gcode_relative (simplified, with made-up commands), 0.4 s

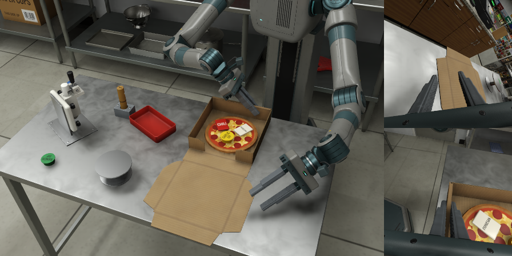R 547 175 40, -19 67 -72, 96 27 0, 9. L 913 411 62, 74 -47 -48, 14 -60 79, 50. Base. Camera 1592 755 1030, -56 -49 -67, -62 78 -5

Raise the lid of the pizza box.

T1 G91 G1 X-3.2 Y-0.7 Z0.5 A1.2 B-3.9 C-0.1 S6.3
